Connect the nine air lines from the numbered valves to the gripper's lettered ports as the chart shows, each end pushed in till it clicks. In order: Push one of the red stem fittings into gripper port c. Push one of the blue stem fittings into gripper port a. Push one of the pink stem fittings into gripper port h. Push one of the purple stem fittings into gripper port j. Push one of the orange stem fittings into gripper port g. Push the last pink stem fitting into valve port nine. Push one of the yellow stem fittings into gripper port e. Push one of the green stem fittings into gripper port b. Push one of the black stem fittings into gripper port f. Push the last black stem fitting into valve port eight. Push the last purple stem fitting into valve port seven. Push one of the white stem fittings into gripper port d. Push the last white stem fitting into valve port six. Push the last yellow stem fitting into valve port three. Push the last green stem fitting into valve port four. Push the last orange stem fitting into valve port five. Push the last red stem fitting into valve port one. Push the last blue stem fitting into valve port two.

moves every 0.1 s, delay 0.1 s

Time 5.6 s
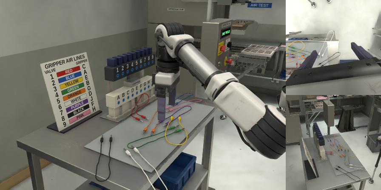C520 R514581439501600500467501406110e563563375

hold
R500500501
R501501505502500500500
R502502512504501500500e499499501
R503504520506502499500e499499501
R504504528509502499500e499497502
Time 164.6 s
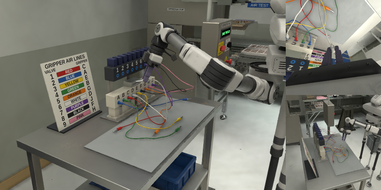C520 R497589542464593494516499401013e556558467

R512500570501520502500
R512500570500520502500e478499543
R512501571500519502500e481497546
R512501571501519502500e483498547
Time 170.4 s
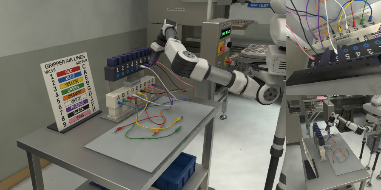C520 R510589615467590530433500426024e536562515

R540528451499539500500e503542439
R537536455499540499500e506548445
R534543459499540499500
R530551464499540500500
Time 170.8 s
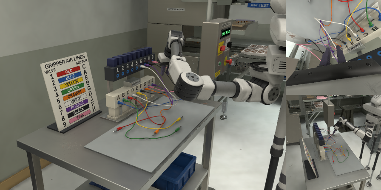C520 R525601596487590541405500470021e538577490

R527558467499539500497
R524563471498538500500e514554477
R522564474498536500500e516548480
R519561478499532500500e516541485
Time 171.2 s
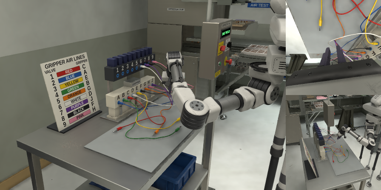C520 R536624584510591541403500523021e543600476

R516556481500527500500e516536488
R512548485499520501500
R509537488499514501500
R505523493499509500500
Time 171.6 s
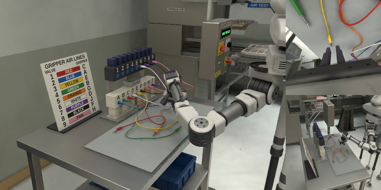C520 R542645577523591535416500555018e549615471

R502510497500504500500
hold
hold
R499506500500501500500
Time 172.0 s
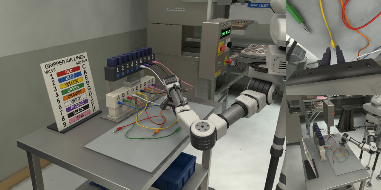C520 R543649575525591534419500559018e551618470

R499513500500503500500
R499516500
R499514500
R500509500
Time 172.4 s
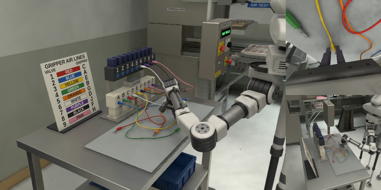C520 R543654575526591533421500561018e551620471

hold
hold
R500501500499500500483
hold
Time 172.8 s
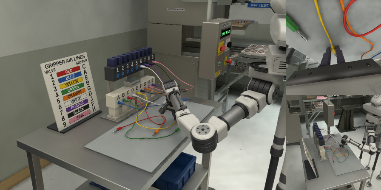C520 R543655575526591534421500561017e552621471

hold
hold
hold
hold
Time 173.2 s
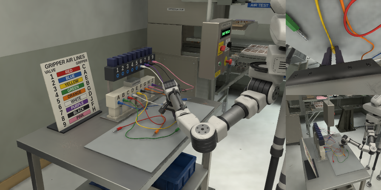C520 R543655575526591533421501561013e552621471

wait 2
R500485500500497500500e498492497
R500468500500493501500e495482497
R500449500500489501500e492473497
R499439500500487500500e491469498
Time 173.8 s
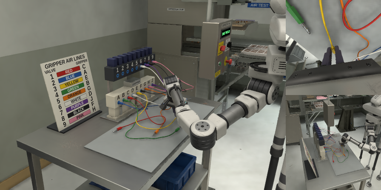C520 R543647575523591534417500556013e551618470

R498432501501485499500e490462501
R496430501501484499500e491457501
R493430502500480499500e491455504
R488430504500477499500e492452504
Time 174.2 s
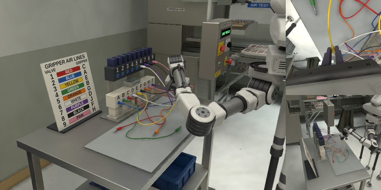C520 R541620576515591539407500537013e547603470

R479434507501471499500e495448508
R469440509501467499500e498447508
R461454511501463499500e499453511
R455468513501462500500e499458515
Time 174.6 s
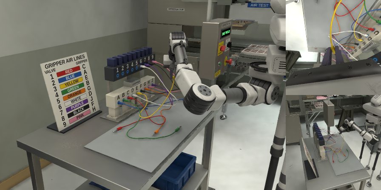C520 R532595578499591542400501497013e545583473

R449484515501461500500e498466517
R446494516500461500500e497469521
R444501516500460500500e495473526
R444503516500462501500e493477532
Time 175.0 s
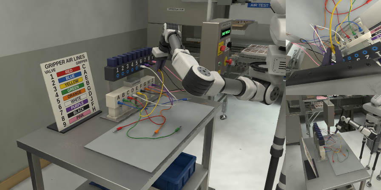C520 R512589584478591535416501446013e544569479

R446509518501468501500e491486534
R450515519501476501500e490494534
R461519517500485500500
R473518513
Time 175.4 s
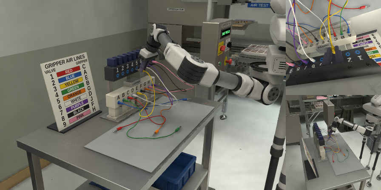C520 R491593591465591524444501417013e541562493

R486512507
R495505502500500501500
hold
hold
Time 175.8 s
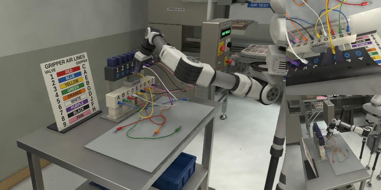C520 R486597594464591522447500415013e538564498

hold
R498500501
R496500502
R496500502
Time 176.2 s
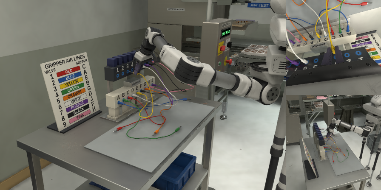C520 R486597594464591522447500415013e538564498

R496500502
R495500503
R494500504
R492500506
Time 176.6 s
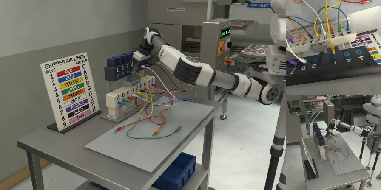C520 R484597595464591522447500415013e538564500

R490500507
R488500507
R487500508
R486500509
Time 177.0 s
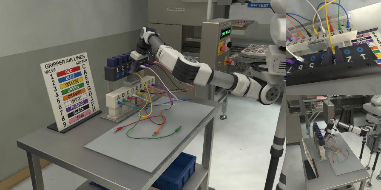C520 R480597597465591522447500415013e537565504

R485501509
R488501507
hold
R497501501e501498496
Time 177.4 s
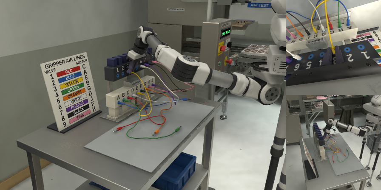C520 R478596599466592521447500415013e536566508

R501501498e502496491
R502501498
hold
hold
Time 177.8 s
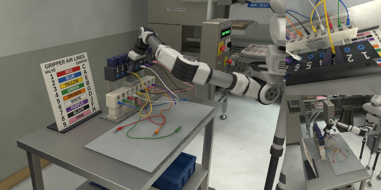C520 R478597599464591522447500415013e536565506

R500500500500500500500
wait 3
R501500499500500500514
R501500499500500500510
hold
hold
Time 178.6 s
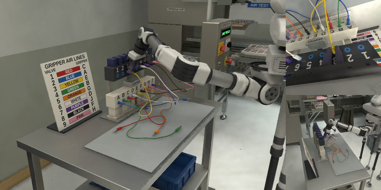C520 R478597599464591523447500415013e536565506

R500499500
R507493496
R517484489
R529482479500505500500
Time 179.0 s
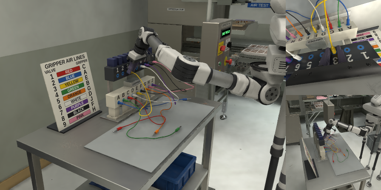C520 R479596598464591522447500415023e537564505

R538488472500511500500e512497457
R542508466500521500500e512513447
R541527463499529500497e513529442
R540541462499534500500e514543443
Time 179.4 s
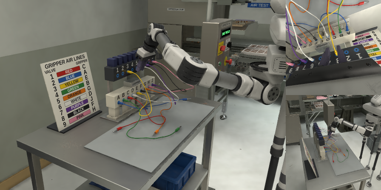C520 R492592588467590528435500424023e541564490

R540544463499536500500e517547448
R541545463500537500500e520549454
R541545462499537500500
R541546462499536500500
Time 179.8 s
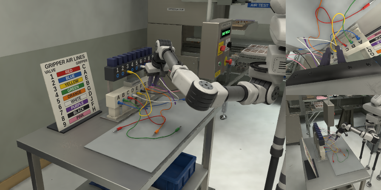C520 R508608574483590539407499462020e547582469

R541547462499537500500
R541548463499537499500e529544473
R539547464499536499497e530538476
R534548469499532500500e528533481
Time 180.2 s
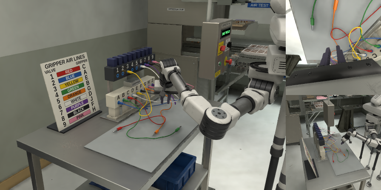C520 R525626559504591542401499511020e558601456

R527548475499527500500
R519542483499520500500
R512533489499513499500
R506519494499507500500
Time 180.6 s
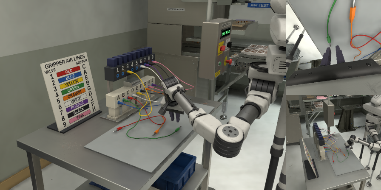C520 R536645548520591537412500548017e568613450

R502508497
R501501499500501500500
hold
hold
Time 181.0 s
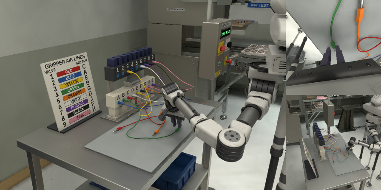C520 R538649547522591536415500553017e570616450

R499507500500501500500
R499513501500502500500
R499516501500502500500
R500514500e502503500
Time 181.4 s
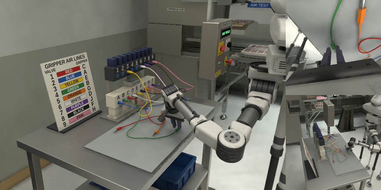C520 R538652547523591536416500554017e570618450

R500509500
hold
hold
R500502500500500500483
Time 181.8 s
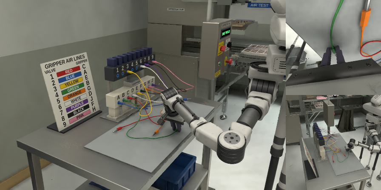C520 R538655547523591535417500555017e570618450

hold
hold
hold
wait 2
R499486500500497500500
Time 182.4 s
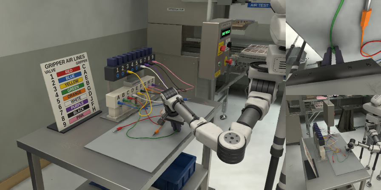C520 R538655547524590535417500555013e571618450

R499468500500493500500
R500448501500490500500e494475496
R501438502500487500500e492467496
R499431504500485500500e489461499
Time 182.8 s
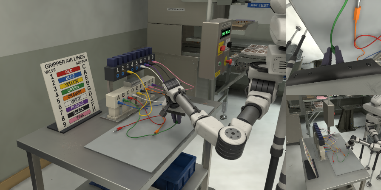C520 R538641547520591537411500546013e569614449

R497429507501483499500e489459500
R493429511501480499500e487451505
R489431516501477499500e486449509
R483435525501473500500e484445515
